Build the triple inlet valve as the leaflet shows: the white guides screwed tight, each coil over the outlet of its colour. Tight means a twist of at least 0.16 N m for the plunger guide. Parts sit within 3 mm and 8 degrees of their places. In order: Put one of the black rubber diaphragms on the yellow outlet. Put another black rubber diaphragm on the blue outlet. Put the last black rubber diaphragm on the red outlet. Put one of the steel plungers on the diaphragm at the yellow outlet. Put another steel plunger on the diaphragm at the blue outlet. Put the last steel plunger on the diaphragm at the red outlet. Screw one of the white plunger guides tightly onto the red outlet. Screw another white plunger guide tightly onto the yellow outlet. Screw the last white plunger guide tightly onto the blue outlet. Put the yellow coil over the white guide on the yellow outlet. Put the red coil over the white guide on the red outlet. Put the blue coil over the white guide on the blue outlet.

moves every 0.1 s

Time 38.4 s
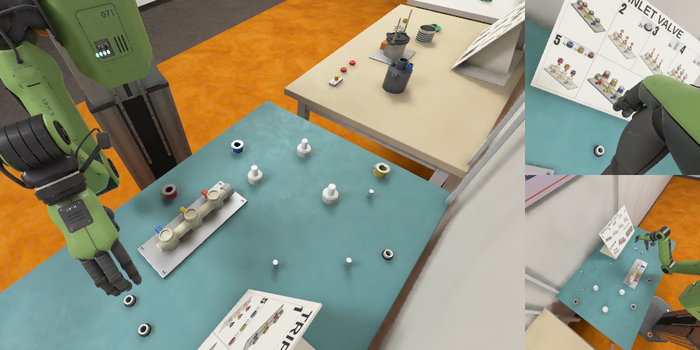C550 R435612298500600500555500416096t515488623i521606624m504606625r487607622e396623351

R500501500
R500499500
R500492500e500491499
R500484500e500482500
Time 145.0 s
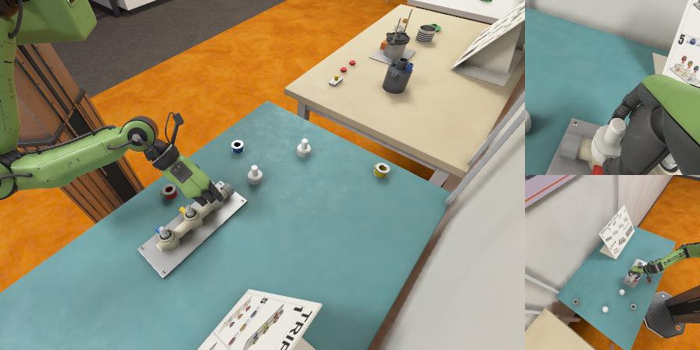C550 R464641351523595521566500425020t508524624i517573625m506544574r490541566e365601336

Rt509505499i497494499
Rt509497500i497502499
Rt509494501i497505500
hold
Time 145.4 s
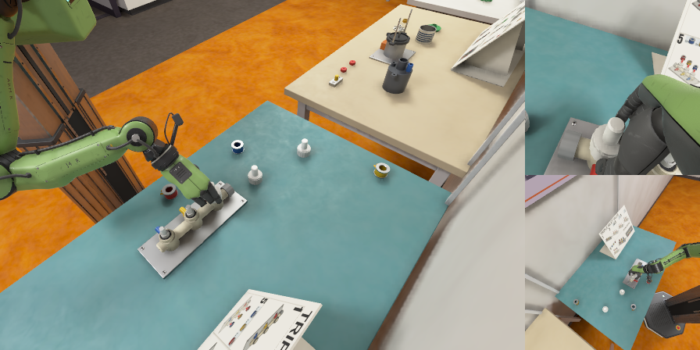C550 R463641351523595521566500425025t516520624i514576625m506544574r490541566e365601336

Rt501497500i500503500
Rt499499500
Rt498499500i501501500
Rt500499500i500499500
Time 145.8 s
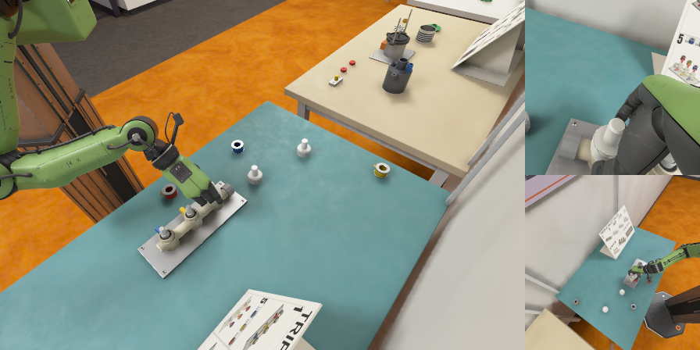C550 R463641351523595521566500425030t516517625i514579625m506544574r490541566e365601336

Rt499499500i501499500
Rr500499500
Rt499498500i501501500
Rt499497500i500502500
hold
R500500500
hold
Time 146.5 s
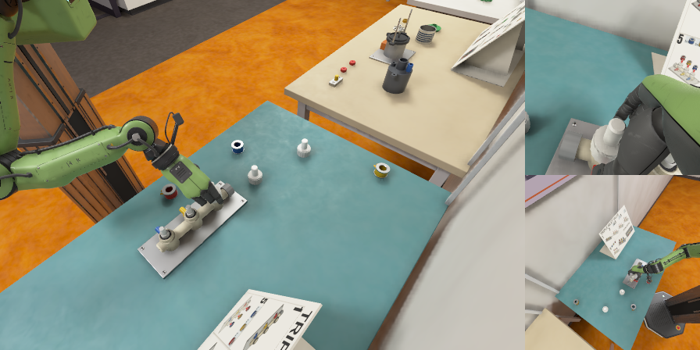C550 R463641351523595521566500425033t515514625i515580625m506544574r490540566e365601336

R500495501500502501500
R501489502500503501500
R511487510500500500500
R524487520500496500500
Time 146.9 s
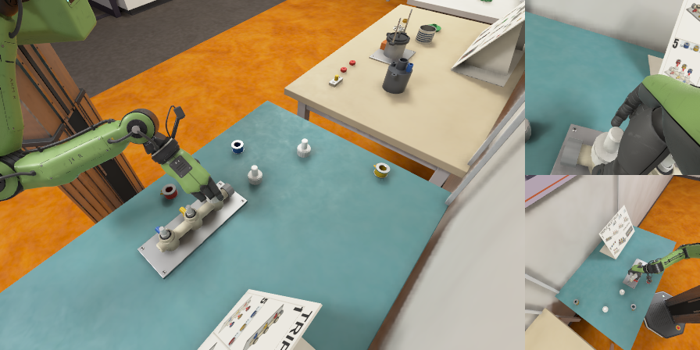C550 R465637352523595520564500423034t515513625i515580625m506544574r490540566e368602337

R535490528500492500500
R541494533500489500500
R542497535500488500500
R543499536500487500500
